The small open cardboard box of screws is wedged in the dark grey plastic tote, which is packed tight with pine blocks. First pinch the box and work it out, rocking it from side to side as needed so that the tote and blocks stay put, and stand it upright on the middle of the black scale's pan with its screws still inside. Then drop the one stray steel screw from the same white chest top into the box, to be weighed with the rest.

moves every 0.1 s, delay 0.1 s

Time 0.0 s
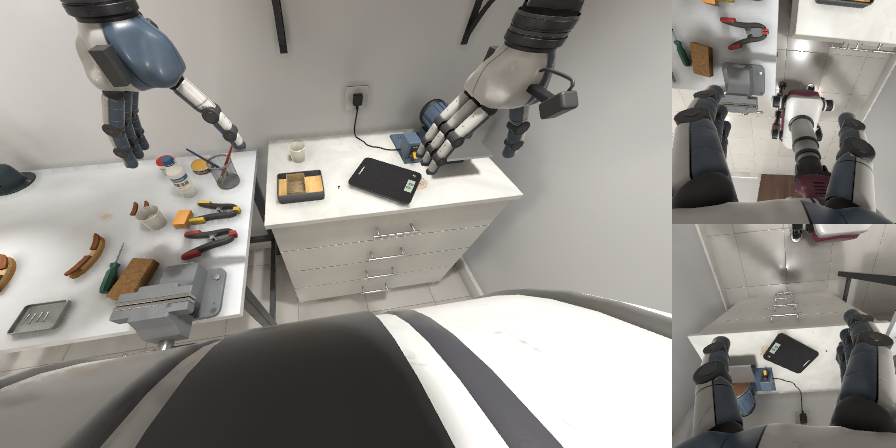C553 R555559333500600500401500484126t500425645i523574647m500574647r477574647e620501287 L442552328500600500599500516126t500576645i523426647m500426647r477426647e395480265

hold
R500503500 L500504500e507495498
R500511501499500500500e498501500 L500511501499500500500e520488494
R500520502e496505501 L500519502e530488493
R500526503499500500500e497511502 L500526503499500500500e533493495
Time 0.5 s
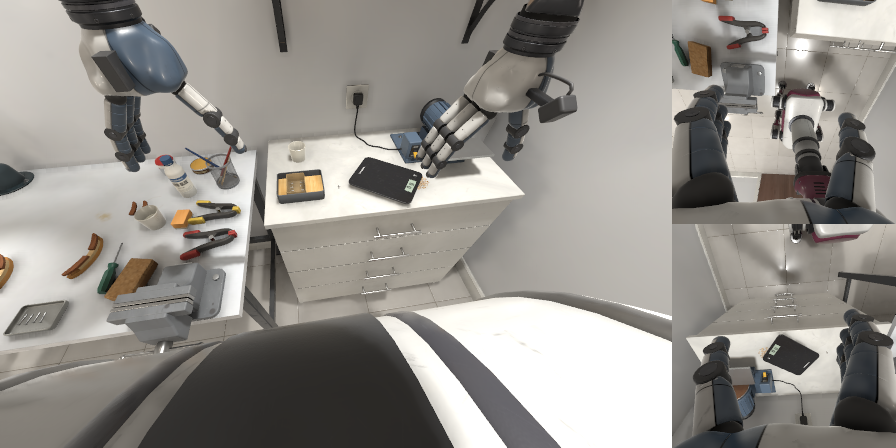C553 R555560331500600499401500484126t500425645i523574647m500574647r477574647e620498286 L442553326500600499599500516126t500576645i523426647m500426647r477426647e402474261

R499529502499500500500e499516504 L499529503e528501498
R500526501e500518504 L500527501e504515504
R500522500e502519504 L500522500499500500500e480529510
R499520500e504524506 L499521500e466538514
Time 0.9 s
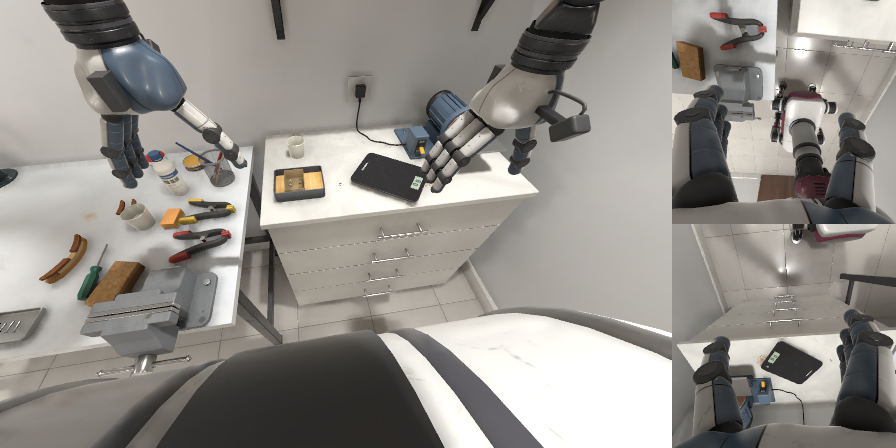C553 R557562323500600499401500484126t500425645i523574647m500574647r477574647e621495278 L443555318500600498599500516126t500576645i523426647m500426647r477426647e406469254

R499520500e507533511 L499520500e463542516
R500519500e510540514 L501519500501500500500e465543516
R501517499e511542514 L501516499e468543515
R501512498501500500500e510540512 L500511498501500500500e472541513
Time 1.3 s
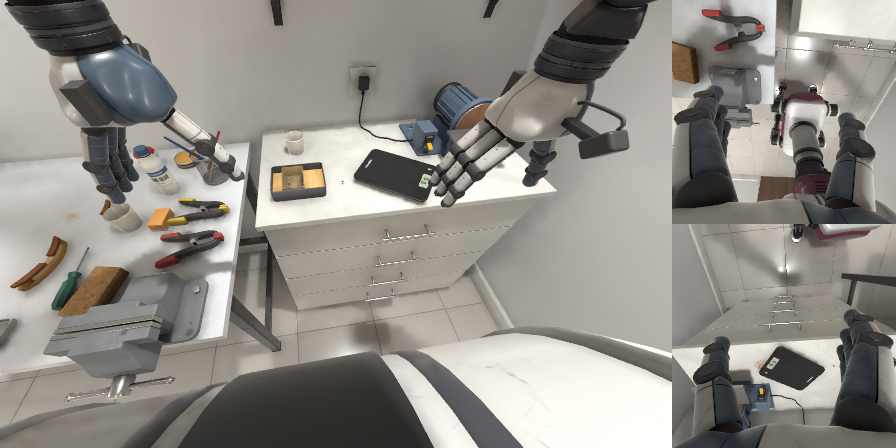C553 R558560313500600499401500484126t500425645i523574647m500574647r477574647e627501274 L445553308500600499599500516126t500576645i523426647m500426647r477426647e393477251

R501504497e507528507 L500504497501500500500e481528507
R500499498501500500500 L500498497501500500500e492511501
R500498498
hold
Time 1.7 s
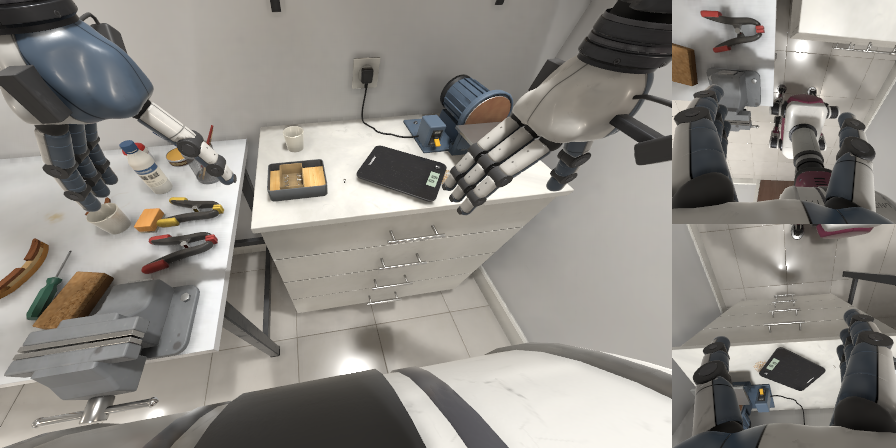C553 R559556310500600501401500484126t500425645i523574647m500574647r477574647e629505273 L445549305500600501599500516126t500576645i523426647m500426647r477426647e388480250

L500504502
hold
R498501501t500506500i500494500m500494500r500494500
R492502504t500512500i500488500m500488500r500488500e494500510
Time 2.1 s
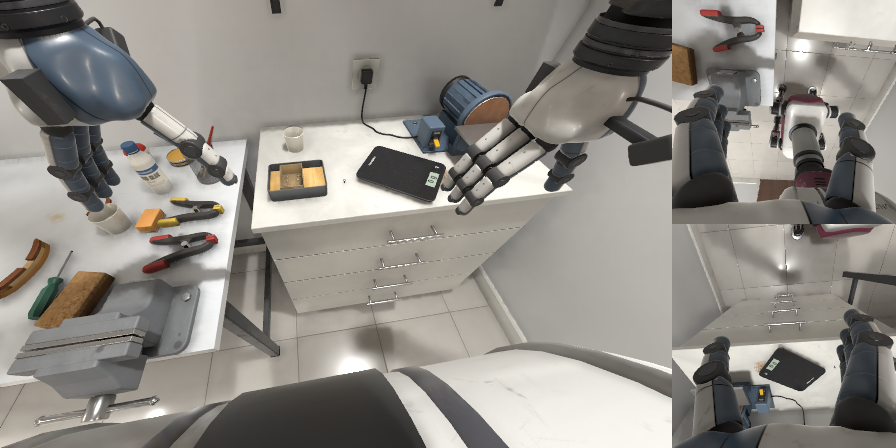C553 R558556310500600501401500484123t500428646i523570647m500570647r477570647e629504273 L445549305500600500599500516126t500576645i523426647m500426647r477426647e388480250

R483505511t500511500i500489500m500489500r500489500e489501520
R473507518500500500500t500509499i500490499m500490499r500490499e481499529
R466508523501500500500t500507499i500489499m500489499r500489499e473499536
R459509526t500506500i500489500m500489500r500489500e465495538
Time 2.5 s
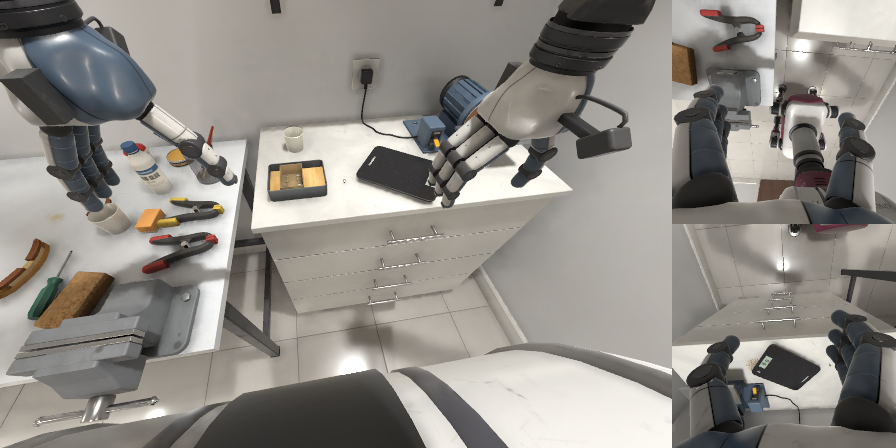C553 R546559318501600501401501484097t500440645i523554646m500554646r477554646e621504285 L445549305500600500599500516126t500576645i523426647m500426647r477426647e388481250

R454511529501500501500t500506500i500488500m500488500r500488500e460493537
R452511531t500507500i500489500m500489500r500489500
R453511530t500509500i500495500m500495500r500495500e454488528
R453511530t500510500i500496500m500496500r500496500e453491525
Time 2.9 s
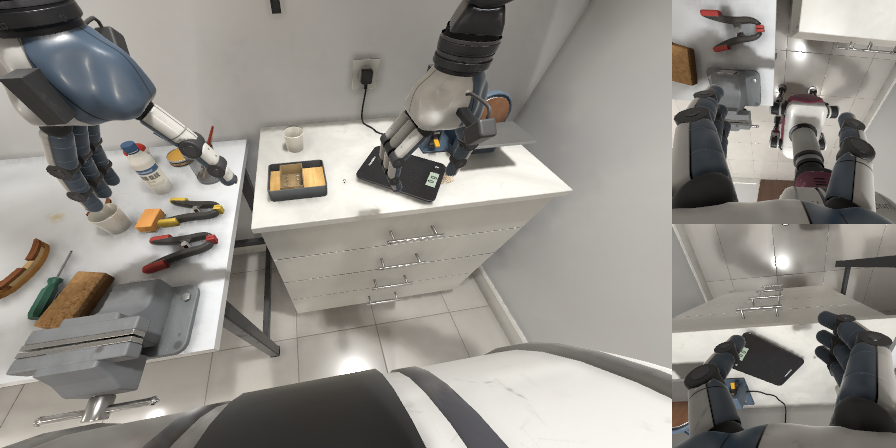C553 R526564330501600501401501484079t500447645i523544647m500544646r477544646e602500299 L445549305500600500599500516126t500576645i523426647m500426647r477426647e388481250

R453511530502500501500t500510499e453497524
R453511531t500501500i500497500m500497500r500497500e453503523
R453510531t500499500i500499500m500499500r500499500
R453510530502500501500t500504500
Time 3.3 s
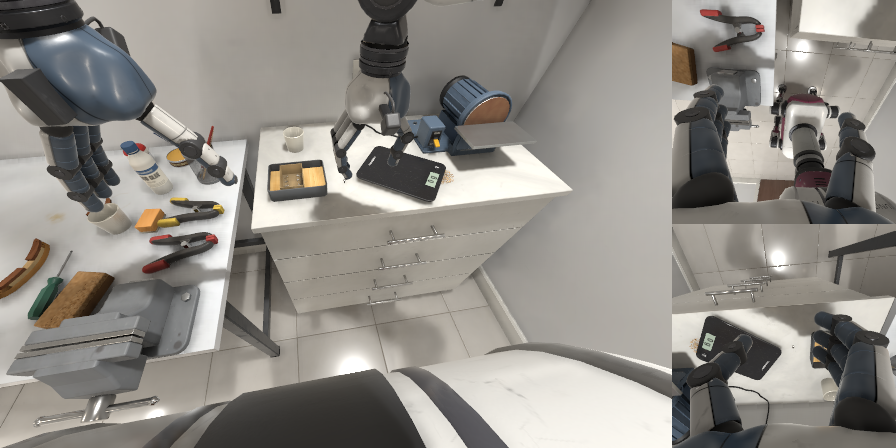C553 R506568343500600501401500484073t500451645i523542647m500542647r477542647e581500309 L445549305500600500599500516126t500576645i523426647m500426647r477426647e388481250

R453511530
R453511531t500502500i500499500m500499500r500499500
R453511531t500509500i500494500m500494500r500494500
R453511531502500501500t500501500i500499500m500499500r500499500
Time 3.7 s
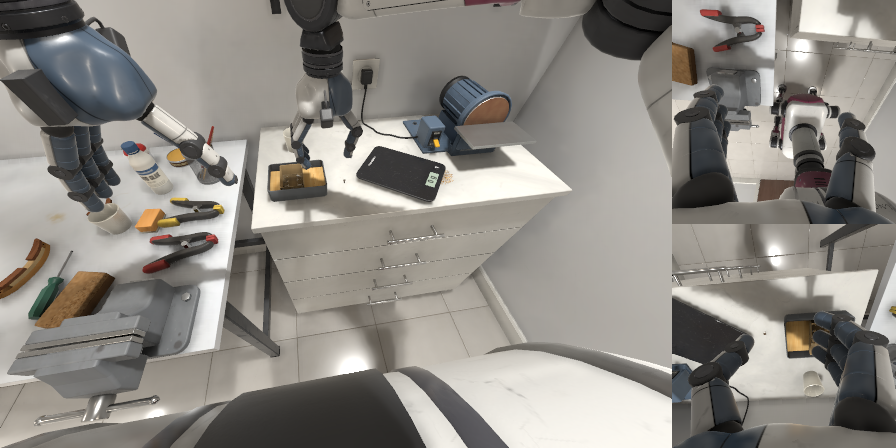C553 R486573355500600502401500484064t500458645i523539647m500539647r477539647e558506314 L445549305500600500599500516126t500576645i523426647m500426647r477426647e388481250

R454513530t500501500i500501500m500501500r500501500
R456519530503500500500
R462524526
R476529516
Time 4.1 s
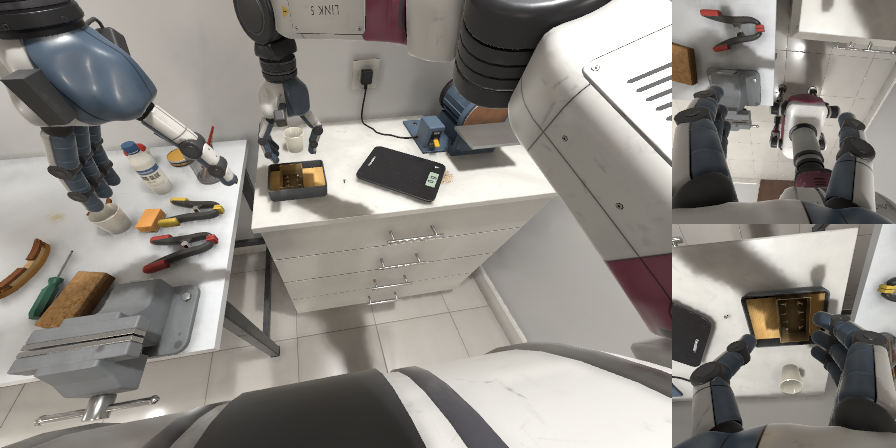C553 R469581366500600503401500484066t500457645i523541647m500541647r477541647e533518314 L445550305500600500599500516126t500576645i523426647m500426647r477426647e388481250

R490528507
R499520503
R500511502
R500506501
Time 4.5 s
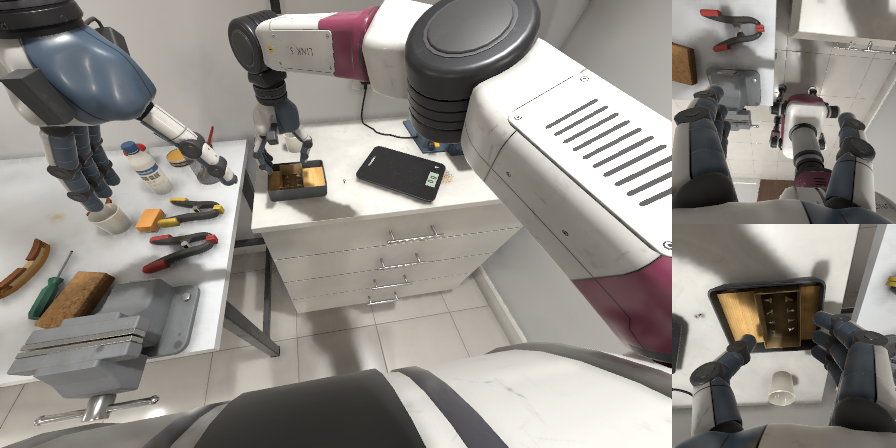C553 R468589367500600504401500484066t500457645i523541647m500541647r477541647e529524314 L445549305500600500599500516126t500576645i523426647m500426647r477426647e388481250

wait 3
R500500500
hold
hold
R502504499
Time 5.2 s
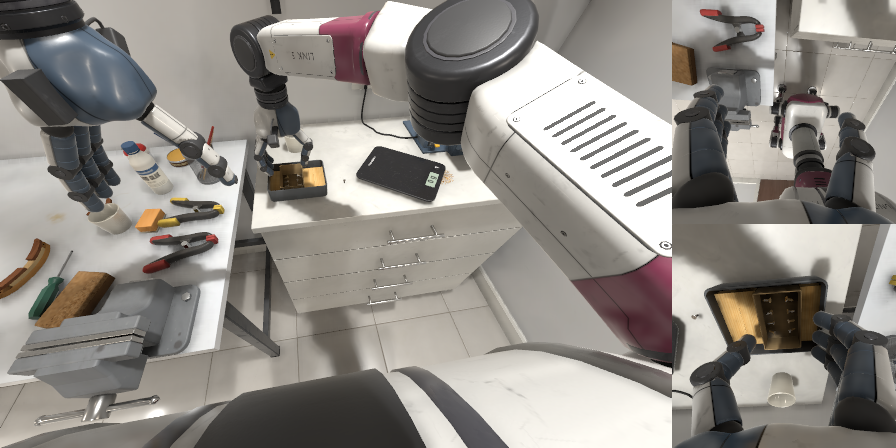C553 R468589367500600505401500484066t500457645i523541647m500541647r477541647e529524314 L445550305500600500599500516126t500576645i523426647m500426647r477426647e388481250

R503509499500500501500
R504513499
R503514500501501500500
R501513500
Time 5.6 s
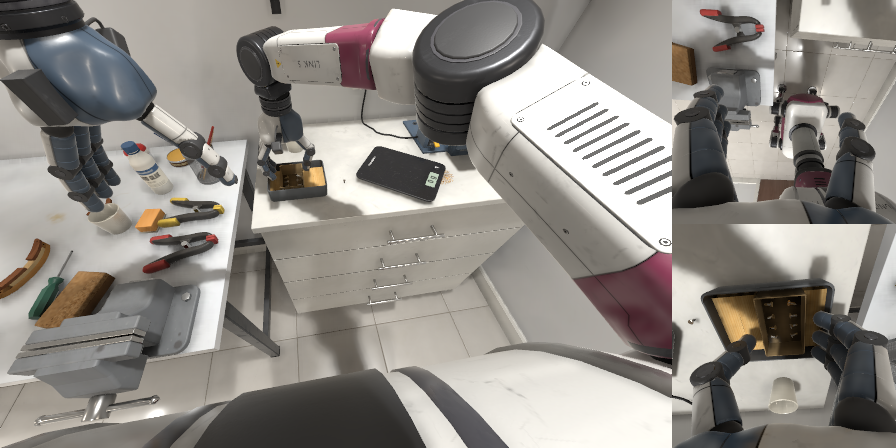C553 R469595367499600505401500485066t500457645i523541647m500541647r477541647e532526315 L445550305500600500599500516126t500576645i523426647m500426647r477426647e388481250

R500511499500500500500
R500509499
R500507500
hold
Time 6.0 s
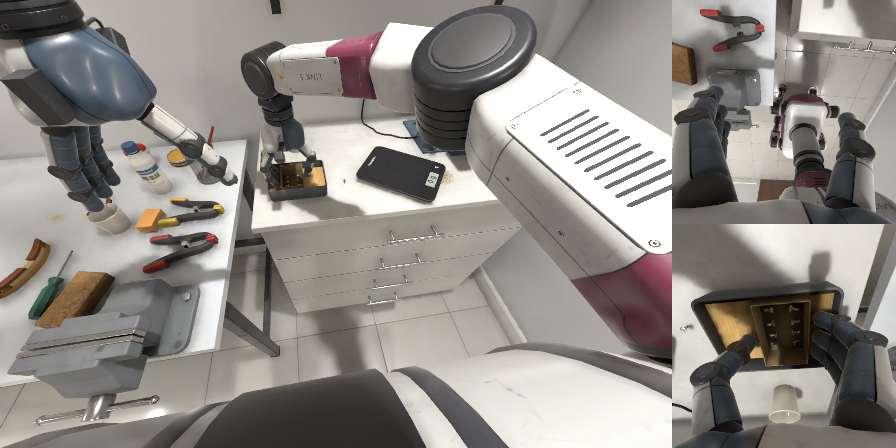C553 R469598367499600505401500485066t500457645i523541647m500541647r477541647e532528316 L445550305500600500599500516126t500576645i523426647m500426647r477426647e388481250

R500501500
Rt500504500i500496500m500496500r500496500
Rt500505500i500495500m500495500r500495500
Ri500495500m500495500r500495500
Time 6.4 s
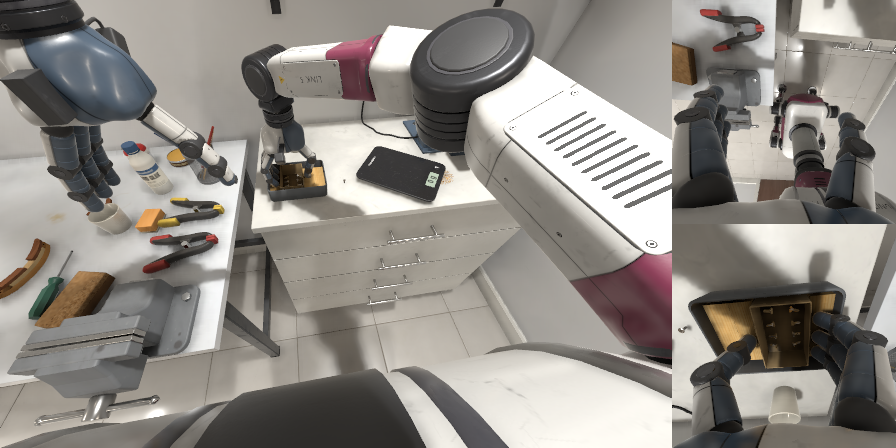C553 R469598367499600505401500485061t500460645i523538647m500538647r477538647e532528316 L445550305500600500599500516126t500576645i523426647m500426647r477426647e388481250

Rt500505500i500495500m500495500r500495500
Rt500500499i500495500m500495500r500495500
Rt500502500i500499500m500499500r500499500
Rt500507499i500499500m500499500r500499500
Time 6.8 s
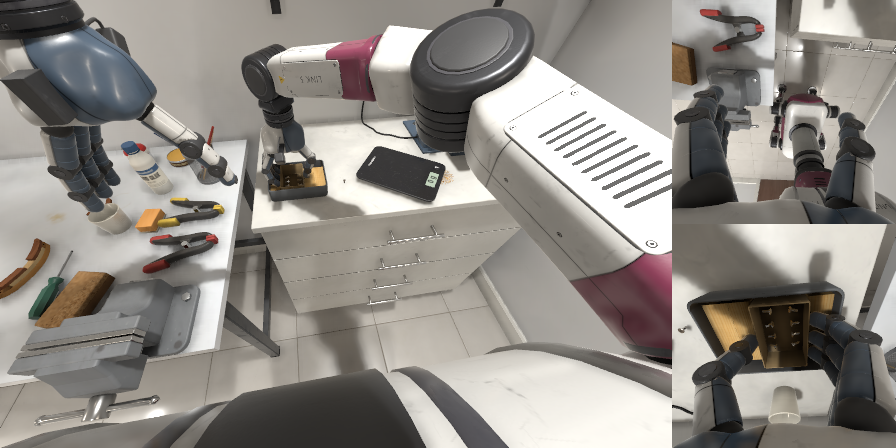C553 R469598367499600505401500485057t500460645i523535647m500535647r477535647e532528316 L445550305500600500599500516126t500576645i523426647m500426647r477426647e388481250

Rt500512498i500497499m500497499r500497499
Rt500513498i500496499m500495499r500495499
Rt500512498i500494499m500494499r500494499
Rr500493499
hold
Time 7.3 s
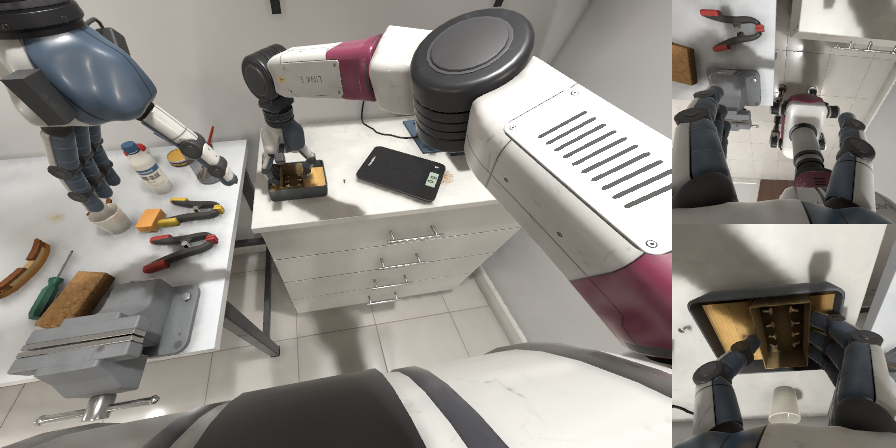C553 R469598367499600505401500485055t500463645i523535646m500535646r477535646e532528316 L445550305500600500599500516126t500576645i523426647m500426647r477426647e388481250

Rm500494499
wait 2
R500498500498500500500
R500496500497500500500
R500496500497500500500
R500495501499500500500
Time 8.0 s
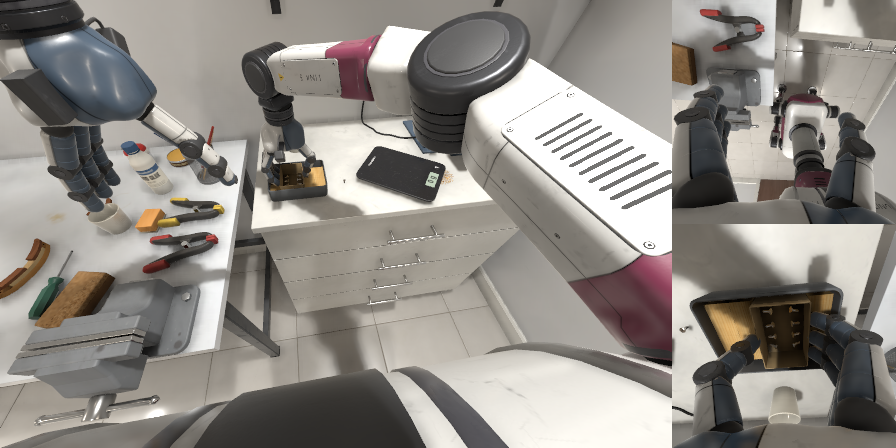C553 R469597367499600502401499485055t500463645i523535646m500535646r477535646e531528315 L445550305500600500599500516126t500576645i523426647m500426647r477426647e388481250

R500495500502500500500
R500494500505500500500
R500493499506500501500
R500491499504500501500
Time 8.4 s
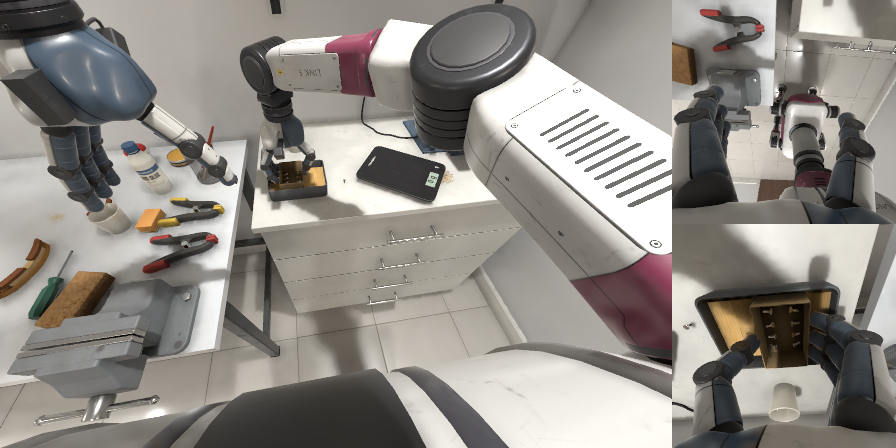C553 R469595367499600506401500485055t500463645i523535646m500535646r477535646e533525316 L445550305500600500599500516126t500576645i523426647m500426647r477426647e388481250

R500490500
R500487501498500500500
R500484500497500500500
R500482500497500499500
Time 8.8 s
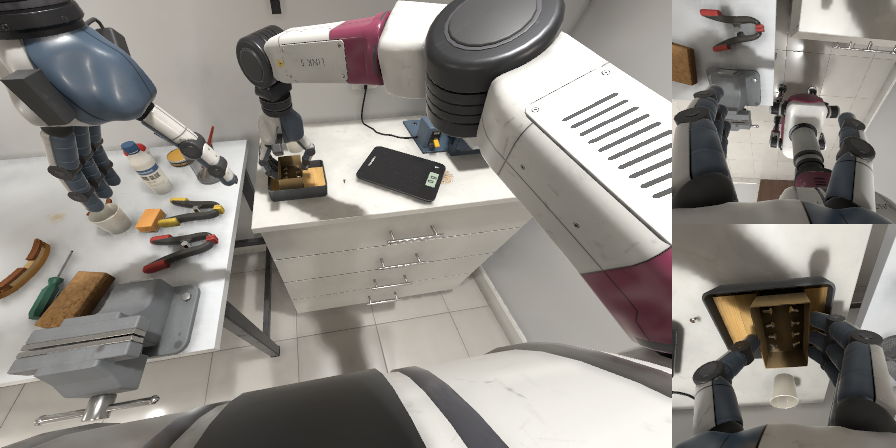C553 R469589367498600506401499485055t500463645i523535646m500535646r477535646e533522315 L445550305500600500599500516126t500576645i523426647m500426647r477426647e388481250

R500482500
R500487500
R500494500
hold
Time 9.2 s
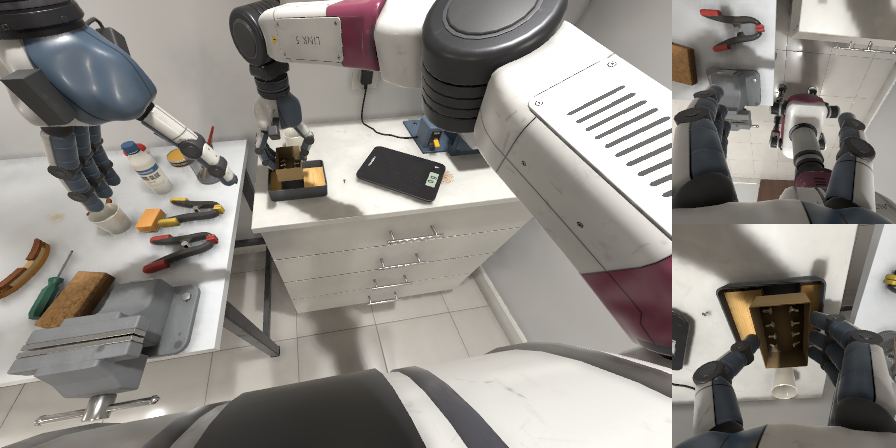C553 R469584367499600505401500485055t500463645i523535646m500535646r477535646e532521314 L445550305500600500599500516126t500576645i523426647m500426647r477426647e388481250

hold
hold
R508499501500496500500
R516498503500492500500
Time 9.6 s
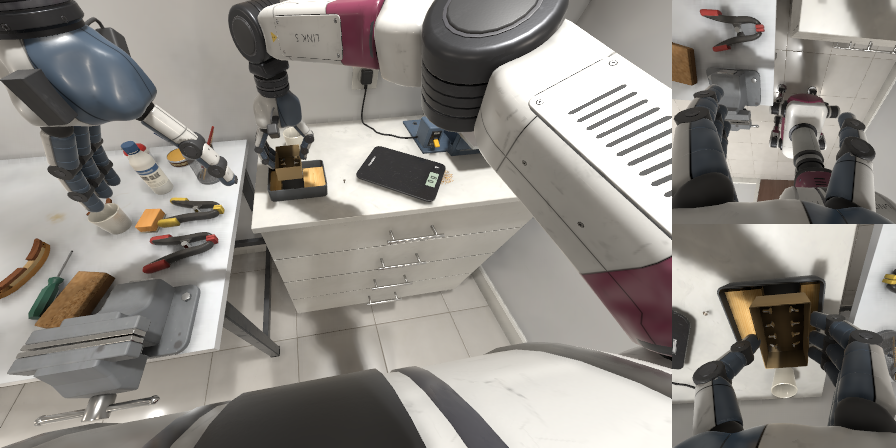C553 R471584367499600505402500481055t500463645i523535646m500535646r477535646e533520315 L445550305500600500599500516126t500576645i523426647m500426647r477426647e388481250

R525497505500488501500
R531496506500486500500
R539496508500485500500
R545498509500484500500
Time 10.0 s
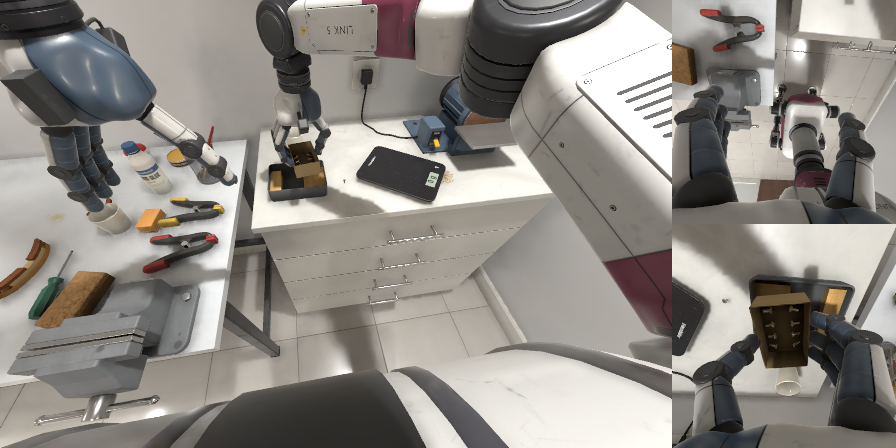C553 R485582370497600505408500461055t500463645i523535646m500535646r477535646e547517317 L445550305500600500599500516126t500576645i523426647m500426647r477426647e388481250

R548499509500484500500 L500500500
R548499509500485500500
R547500509500485499500
R548500510499485499500
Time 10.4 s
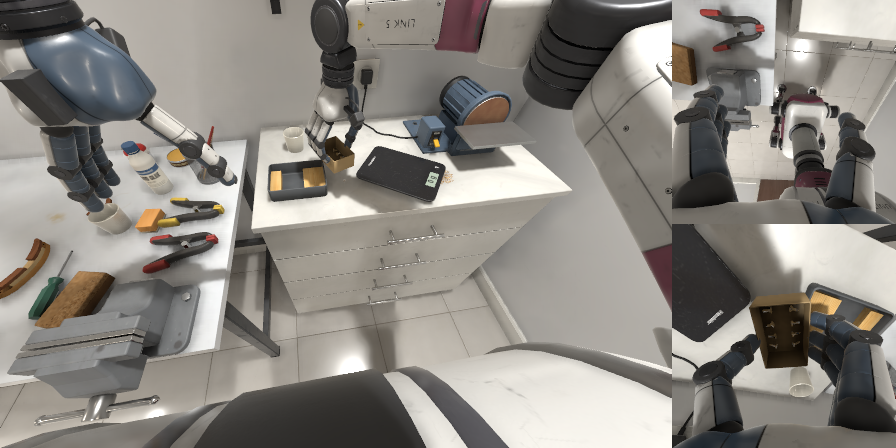C553 R503582374496600505417500444055t500463645i523535646m500535646r477535646e564517318 L445550305500600500599500516126t500576645i523426647m500426647r477426647e388481250

R548500510499485500500
R548500509500485500500
R547501509500484499500
R547502509500484499500
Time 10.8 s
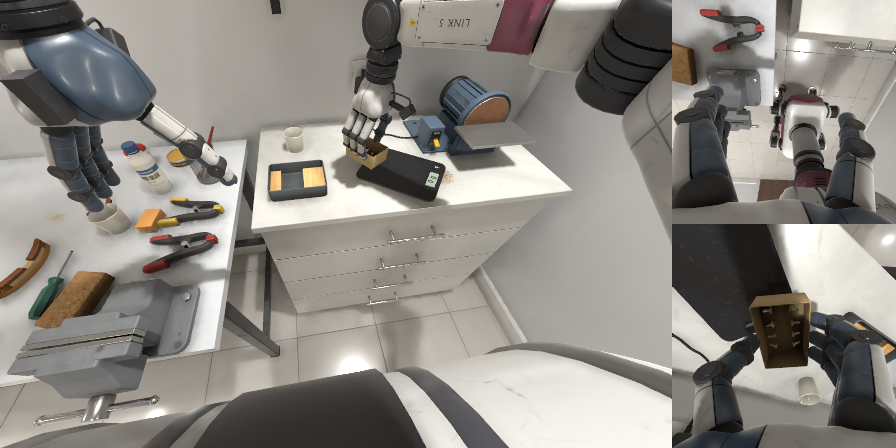C553 R523582378496600504432500426055t500463645i523535646m500535646r477535646e579518316 L445550305500600500599500516126t500576645i523426647m500426647r477426647e388481250

R544508509500485500500
R539514508500485500500
R526520505500487500500
R514523503500490499500
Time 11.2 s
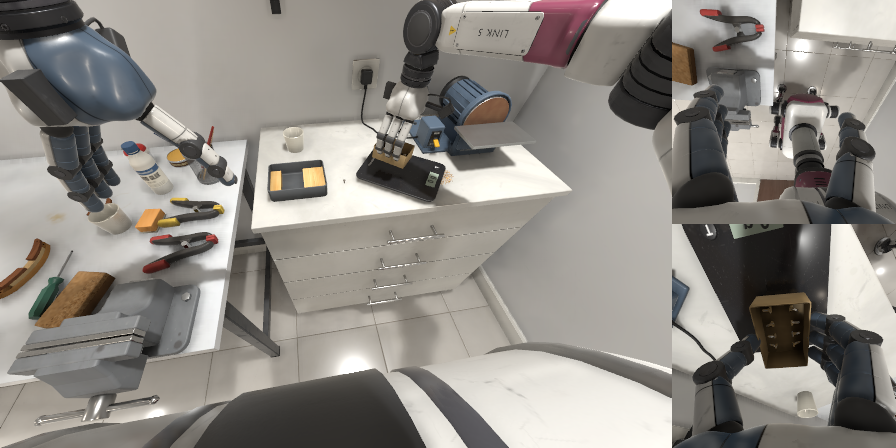C553 R539588381495600503450499414055t500463645i523535646m500535646r477535646e588522315 L445550305500600500599500516126t500576645i523426647m500426647r477426647e388481250

R506520502
R504514501
R502508500
R500506500
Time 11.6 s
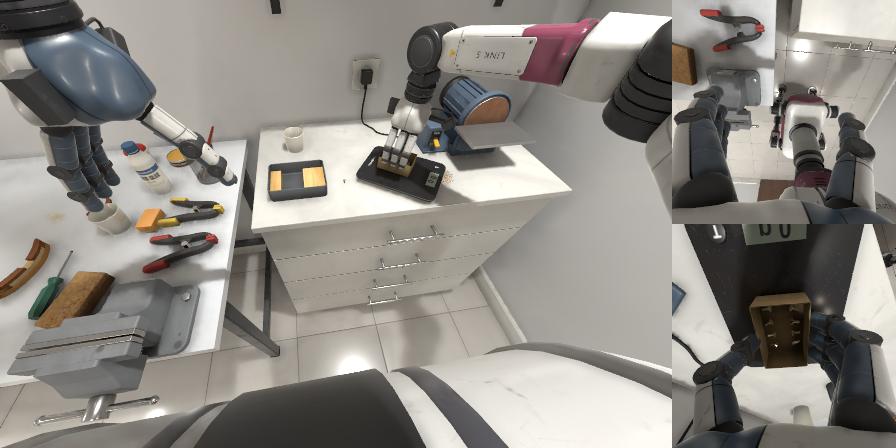C553 R541594381495600502454500411055t500463645i523535646m500535646r477535646e589525315 L445549305500600500599500516126t500576645i523426647m500426647r477426647e388481250

hold
hold
hold
Rt500508499i500495500m500495500r500495500
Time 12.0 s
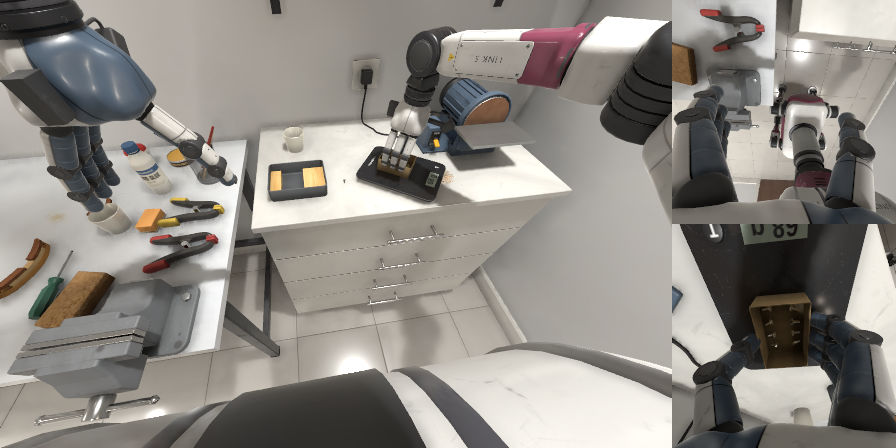C553 R541595381495600502454500411055t500463645i523535646m500535646r477535646e589525315 L445550305500600500599500516126t500576645i523426647m500426647r477426647e388481250

Rt500503500i500498500m500498500r500498500
Rt500499500i500501500m500501500r500501500
Rt500498500i500502500m500502500r500502500
Rt500497500i500504500m500504500r500504500
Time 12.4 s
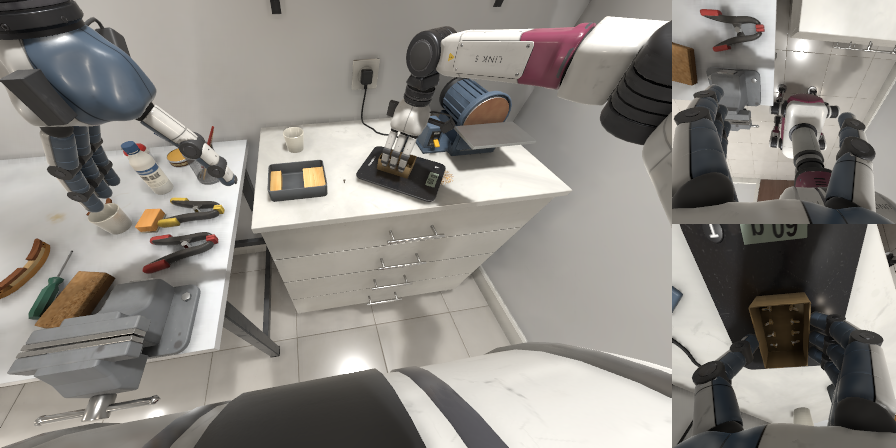C553 R541595381495600502454500411059t500460645i523537647m500537647r477537647e589525315 L445550305500600500599500516126t500576645i523426647m500426647r477426647e388481250

Rt500496500i500505500m500504500r500504500
Rt500495500i500505500m500505500r500505500
hold
Rt500498500
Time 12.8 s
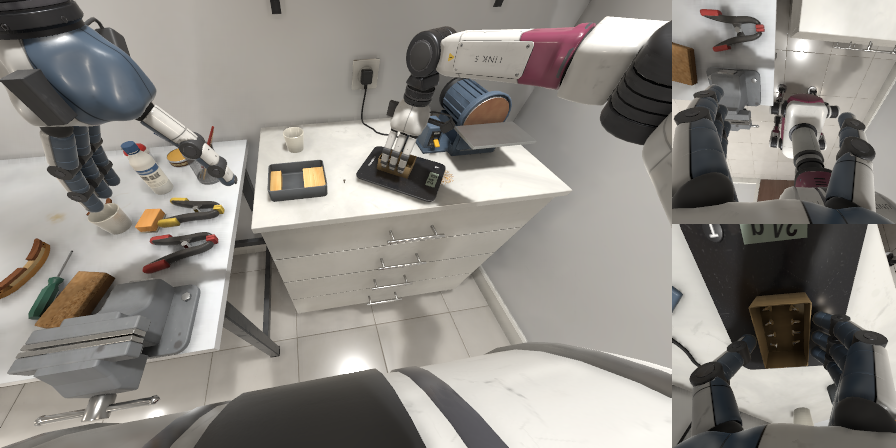C553 R541595381495600502454500411068t500456645i523542647m500542647r477542647e589525315 L445550305500600500599500516126t500576645i523426647m500426647r477426647e388481250

hold
R500499500
R500491500
R499483499500499500500
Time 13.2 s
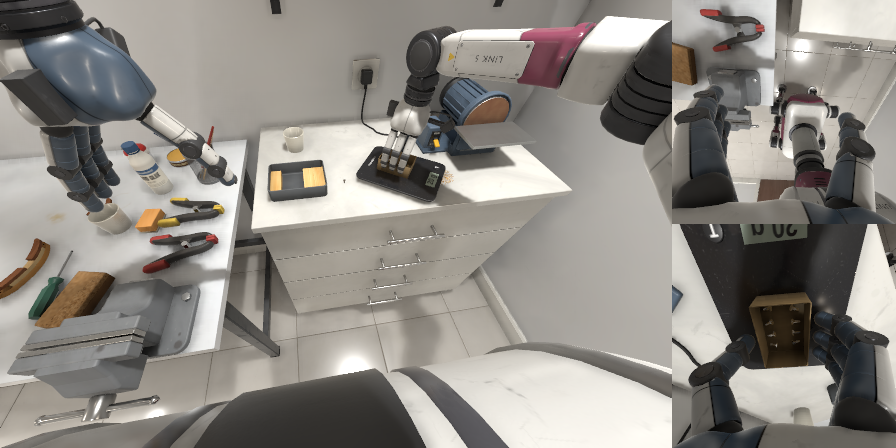C553 R541592381495600502454500411068t500456645i523542647m500542647r477542647e589525315 L445550305500600500599500516126t500576645i523426647m500426647r477426647e388481250

R491476497500496500500
R480475494500493500500t500504500i500496500m500496500r500496500
R465484490500489499500t500512500i500488500m500488500r500488500
R453494486500487498500t500512500i500488500m500488500r500488500
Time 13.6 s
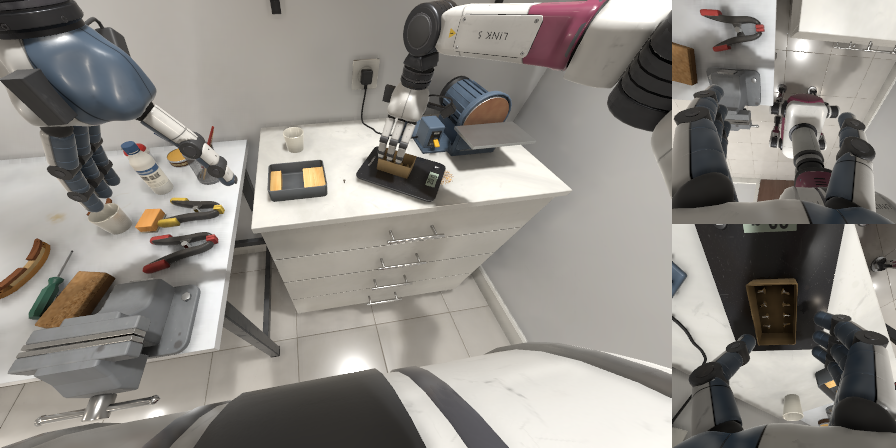C553 R533585379495600502462500407060t500460645i523538647m500538647r477538647e585520315 L445550305500600500599500516126t500576645i523426647m500426647r477426647e388481250

R447499484499486498500t500512500i500488500m500488500r500488500
R447500484499485498500t500512500i500488500m500488500r500488500
R449505485499485499500t500512500i500488500m500488500r500488500
R454511486500486499500t500506500i500497500m500497500r500497500
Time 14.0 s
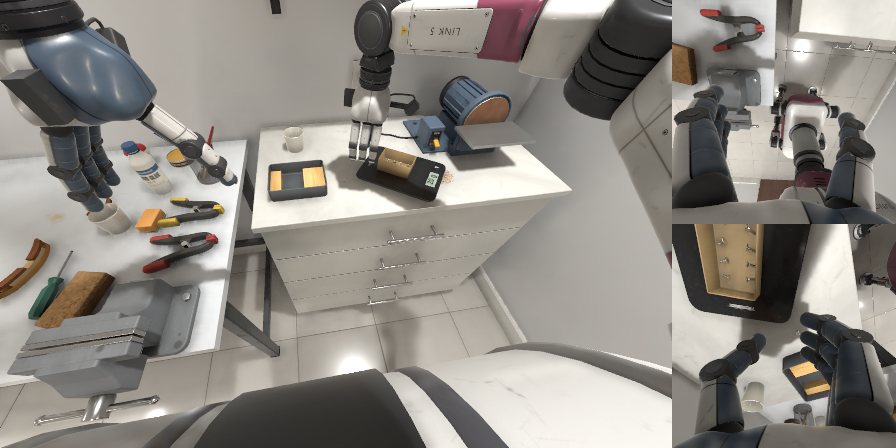C553 R509586371498600500485500401028t500475645i523522647m500522647r477522647e571520318 L445550305500600500599500516126t500576645i523426647m500426647r477426647e388481250

R470520491500488499500t500505498i500498499m500498499r500498499
R488526497500491499500t500504500i500496500m500496500r500496500
R499523500500495500500t500503500i500498500m500498500r500498500
R500514500t500505498i500497499m500497499r500497499
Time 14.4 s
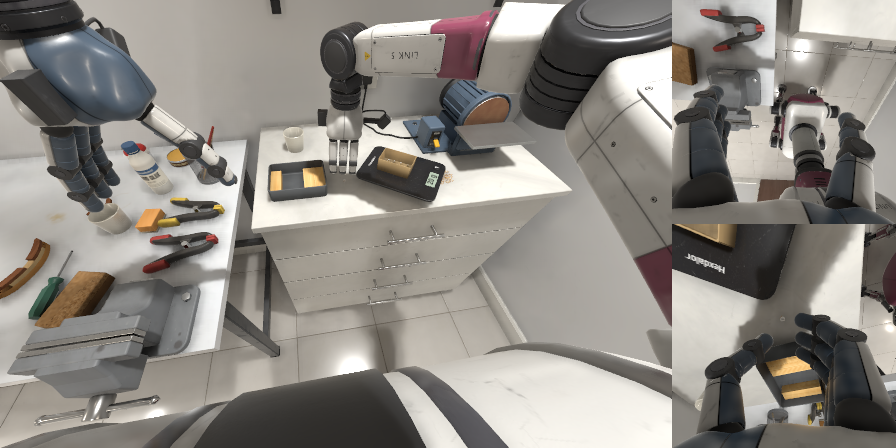C553 R503594370500600500496500400023t500479645i523519647m500519646r477520647e564524320 L445550305500600500599500516126t500576645i523426647m500426647r477426647e388481250

R500506500t500502500i500498500m500498500r500497500
R500502500t500502500r500499500
Rt500505499i500497500m500497500r500497500
Rt500500501i500499500m500499500r500499500
